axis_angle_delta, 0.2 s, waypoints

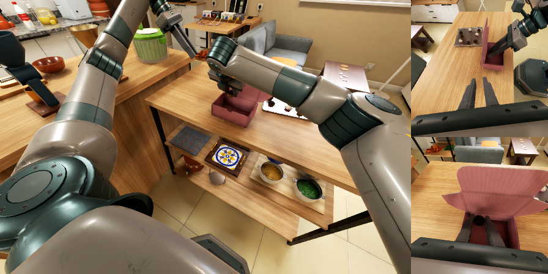R 669 265 100, 64 10 -76, 2 -99 -10, 32. L 678 470 214, 20 -58 -79, -94 -33 0, 20. Base. Camera 122 47 441, 57 37 -74, 54 -84 0

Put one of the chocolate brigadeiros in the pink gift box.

right position: 0.5 0.4 -2.5; rotation: -0.54 0.17 0.83 0.4; gripper: 3.1
left position: 0.0 0.1 0.0; rotation: 0.05 -0.14 0.99 0.5
base: 0.0 0.1 0.0
